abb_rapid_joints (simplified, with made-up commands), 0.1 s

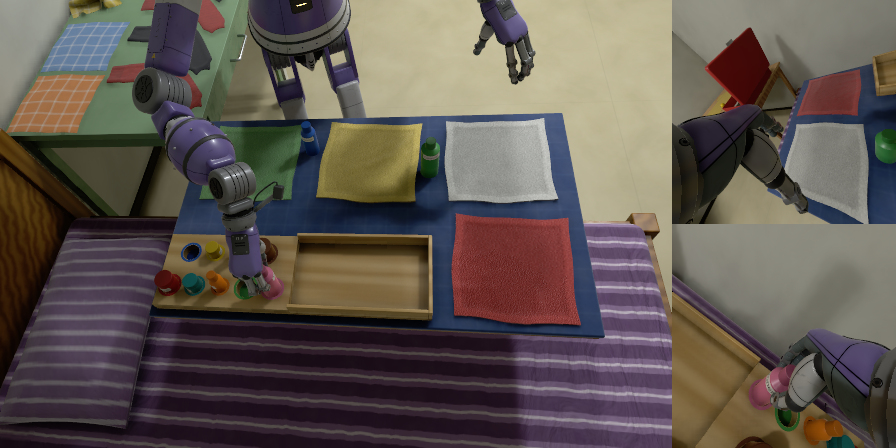R joints 64 34 -52 73 27 -62 49, 621 -254 101, 0 0 -100, 97 -26 0, 32, tips 15 21 124, 24 69 126, 6 68 125, -10 43 55. L joints 5 51 21 138 39 -95 42, 363 359 243, 0 0 -100, -94 -34 0, 96, tips 15 12 123, 21 -106 124, 4 -106 125, -13 -107 122. Torso joints 496. Base. Camera 1094 -92 992, -52 2 -85, 25 96 -13
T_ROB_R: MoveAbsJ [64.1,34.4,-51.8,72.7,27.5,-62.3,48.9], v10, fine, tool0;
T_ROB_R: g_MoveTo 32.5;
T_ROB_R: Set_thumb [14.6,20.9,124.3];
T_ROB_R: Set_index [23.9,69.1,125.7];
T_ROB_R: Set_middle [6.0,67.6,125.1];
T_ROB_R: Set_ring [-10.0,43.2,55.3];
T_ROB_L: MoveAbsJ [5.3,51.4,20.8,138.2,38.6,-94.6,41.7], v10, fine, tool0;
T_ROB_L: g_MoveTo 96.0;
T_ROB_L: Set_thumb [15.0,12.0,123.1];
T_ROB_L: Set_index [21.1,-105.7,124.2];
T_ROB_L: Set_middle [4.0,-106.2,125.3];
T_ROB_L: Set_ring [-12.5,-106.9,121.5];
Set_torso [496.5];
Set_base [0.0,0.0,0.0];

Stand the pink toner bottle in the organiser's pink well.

T_ROB_R: MoveAbsJ [63.8,34.0,-51.8,71.9,27.1,-61.4,48.9], v40, fine, tool0;
T_ROB_R: g_MoveTo 17.5;
T_ROB_R: Set_thumb [15.9,37.6,120.5];
T_ROB_R: Set_index [22.6,59.4,123.4];
T_ROB_R: Set_middle [5.7,61.1,122.8];
T_ROB_R: Set_ring [-10.0,43.3,55.2];
Set_base [0.1,0.1,0.0];
